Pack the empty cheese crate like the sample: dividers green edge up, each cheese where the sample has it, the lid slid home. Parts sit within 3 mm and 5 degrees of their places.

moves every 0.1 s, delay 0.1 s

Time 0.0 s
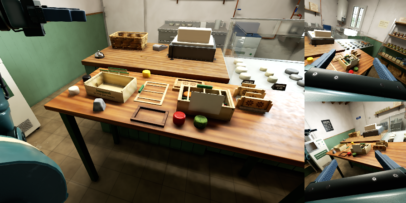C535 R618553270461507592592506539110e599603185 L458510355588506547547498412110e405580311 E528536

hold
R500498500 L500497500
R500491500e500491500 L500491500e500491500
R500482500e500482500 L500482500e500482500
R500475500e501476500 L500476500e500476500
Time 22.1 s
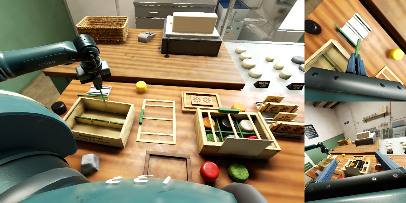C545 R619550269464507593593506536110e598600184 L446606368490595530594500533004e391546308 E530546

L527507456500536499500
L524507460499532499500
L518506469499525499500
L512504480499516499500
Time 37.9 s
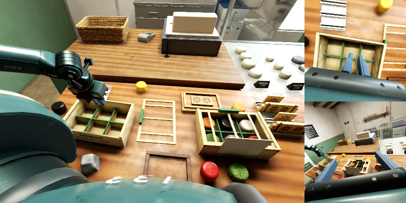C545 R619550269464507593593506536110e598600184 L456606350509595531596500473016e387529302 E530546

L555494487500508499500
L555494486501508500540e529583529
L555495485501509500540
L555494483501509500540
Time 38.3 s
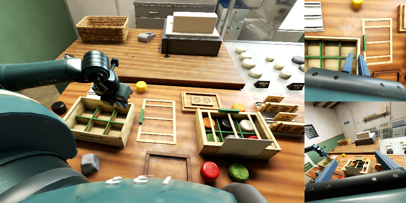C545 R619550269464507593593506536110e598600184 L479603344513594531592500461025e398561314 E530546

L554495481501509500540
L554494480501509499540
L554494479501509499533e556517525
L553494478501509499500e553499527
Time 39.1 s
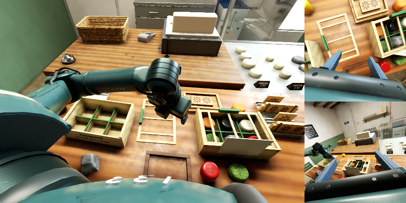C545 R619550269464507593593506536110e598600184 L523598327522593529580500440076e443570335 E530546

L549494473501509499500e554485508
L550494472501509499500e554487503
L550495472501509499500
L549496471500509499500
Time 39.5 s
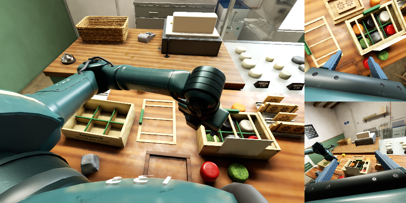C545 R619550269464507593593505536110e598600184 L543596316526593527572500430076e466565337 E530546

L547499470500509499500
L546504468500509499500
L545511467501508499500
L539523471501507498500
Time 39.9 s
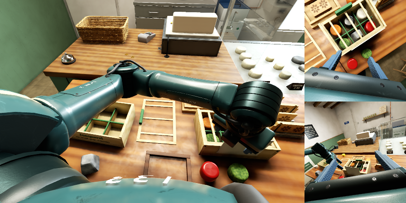C545 R619550269464507593593506536110e598600184 L563598303530592524562500422076e486565331 E530546

L528537478500506499500
L519543485500504499500
L512537490500502499500
L507525494
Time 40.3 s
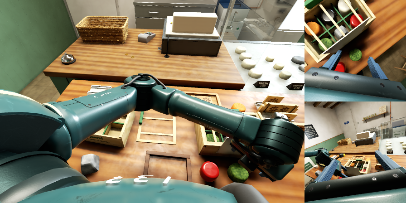C545 R619550269464507593593506536110e598600184 L572613296532592523558500418076e493572324 E530546

L503512498
L500503500500501500500
hold
hold
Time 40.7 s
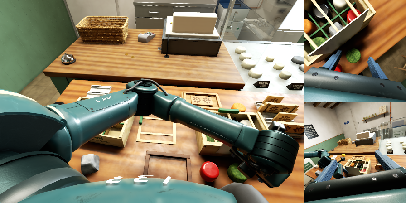C545 R619550269464507593593506536110e598600184 L573616295533592523557500418076e493573324 E530546

L500511501500500500494
L500522502
L499527502499500500495
L499523502
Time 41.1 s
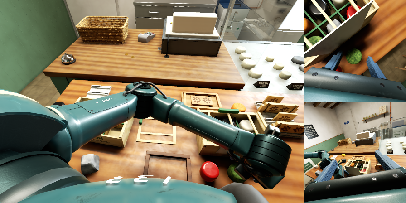C545 R619550269464507593593506536110e598600184 L573623296532592522557500418066e491576323 E530546

L500520501
L500518500
L500512499
L500506500
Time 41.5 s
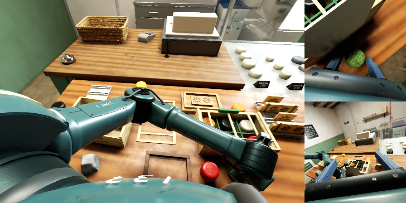C545 R619550269464507593593506536110e598600184 L573630296533592522557500418066e490579321 E530546

hold
L500500500
L500499500500500500494
hold
L500500500500500500494
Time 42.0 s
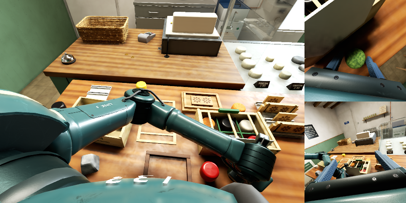C545 R619550269464507593593506536110e598600184 L573630296533592522557500418061e490579321 E530546

L500500500500500500494
hold
L500500500500500500495
hold
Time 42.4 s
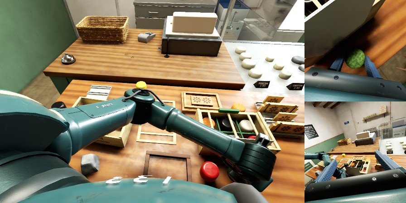C545 R619550269464507593593506536110e598600184 L573630296533592522557499418053e490579321 E530546

hold
hold
hold
L499482501
L498464501
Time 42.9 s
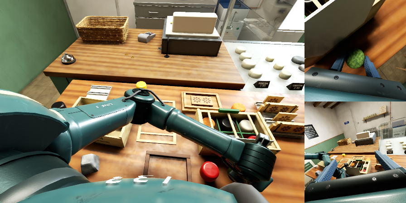C545 R619550269464507593593506536110e598600184 L573628296532592522557500418051e490578322 E530546

L495450504
L492448506
L490446508
L487448509
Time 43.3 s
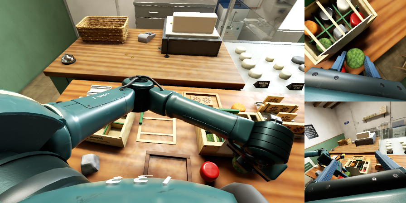C545 R619550269464507593593506536110e598600184 L570607298533592522557499418051e490569327 E530546

L482453513
L475460518
L466475524
L459490528
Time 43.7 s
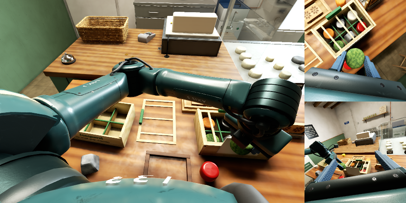C545 R619550269464507593593506536110e598600184 L559591305533592522557500418051e482562334 E530546

L454499530
L454503529
L454506529
L454509528
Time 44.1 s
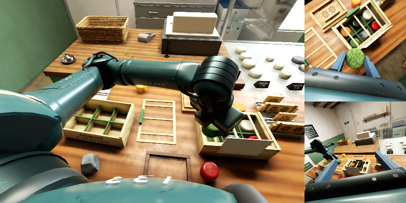C545 R619550269464507593593506536110e598600184 L541591317533592522557500418051e459563339 E530546

L453511527
L453511526
L452511525
L452511524
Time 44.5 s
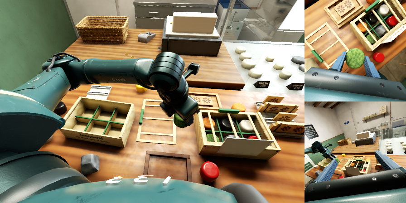C545 R619550269464507593593506536110e598600184 L521596328533592522557500418051e432562335 E530546

L451511524
L451511524
L451511522
L451511522500499500500
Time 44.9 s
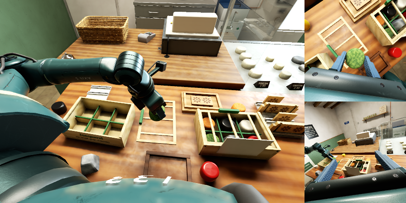C545 R619550269464507593593506536110e598600184 L500601337533592522557500418051e408556324 E530546

L451511521
L450511521
L449511520
L451511518
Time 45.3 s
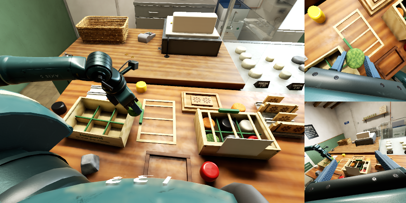C545 R619550269464507593593506536110e598600184 L480605345533592522557500418051e391545310 E530546

L458509515
L469506511
L483503506
hold
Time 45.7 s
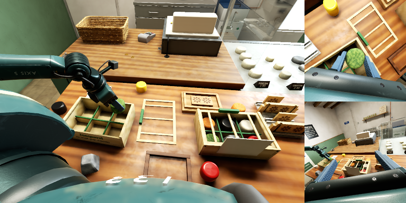C545 R619550269464507593593506536110e598600184 L466608350533592522557500418051e386537301 E530546

hold
hold
hold
L501513501
L503526502
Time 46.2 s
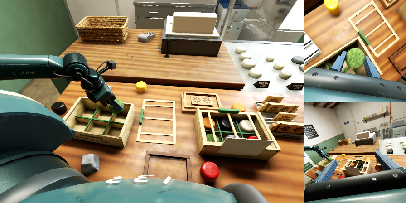C545 R619550269464507593593506536110e598600184 L466609350532592522557500418051e386538302 E530546

L503532502
L503529502
L502526502
L502524502
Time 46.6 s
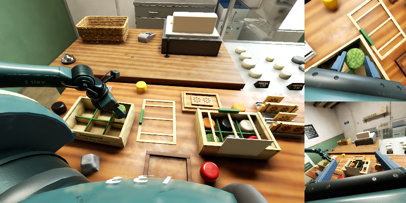C545 R619550269464507593593506536110e598600184 L468621351533592522557500418051e389543306 E530546

L502520501
L501515500
L501508500
L500503501
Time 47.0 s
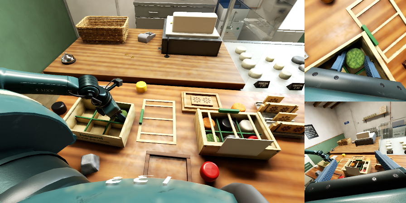C545 R619550269464507593593506536110e598600184 L468629352533592522557500418051e390546308 E530546

hold
L500500500
hold
hold
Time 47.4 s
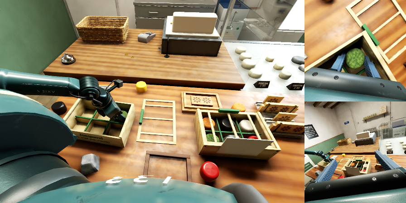C545 R619550269464507593593506536110e598600184 L468629352532592522557500418051e390547308 E530546

hold
L500500500500500500505
hold
hold
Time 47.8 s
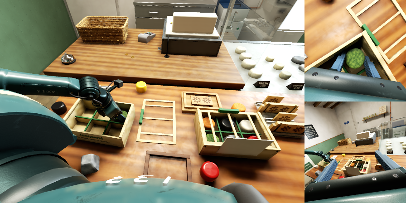C545 R619550269464507593593506536110e598600184 L468629352532592522557500418055e390547308 E530546

hold
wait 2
L500495499
L499487499
L497473499
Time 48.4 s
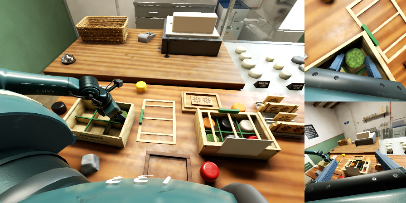C545 R619550269464507593593506536110e598600184 L468627352532592522557500418056e390545307 E530546

L498463497
L504458493
L514460489
L530475485
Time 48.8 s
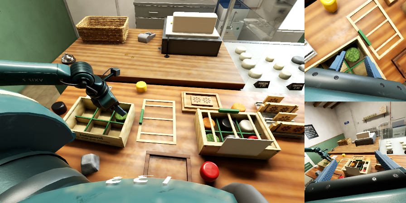C545 R619550269464507593593506536110e598600184 L470611349532592523557500418056e388540304 E530546

L543493481
L549503478e526531532
L549505477500500500521
L548504475
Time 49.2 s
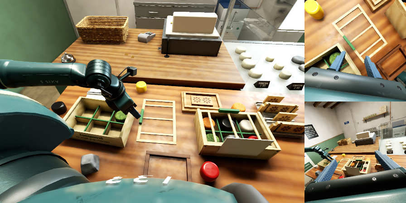C545 R619550269464507593593506536110e598600184 L489609341532592523557500418056e397551316 E530546

L547504473
L546504472
L546504471
L545504470e553527520
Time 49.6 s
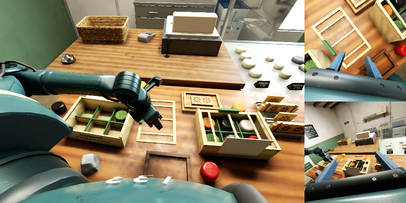C545 R619550269464507593593506536110e598600184 L508611329532592522557500418067e416565327 E530546

L544504469e556524516
L543504469e557523511
L543504467e559522506
L542504466
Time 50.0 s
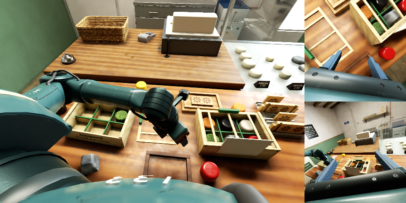C545 R619550269464507593593506536110e598600184 L526613316532592522557500418077e440575332 E530546

L541504466
L540504465
L538504465
L532503470
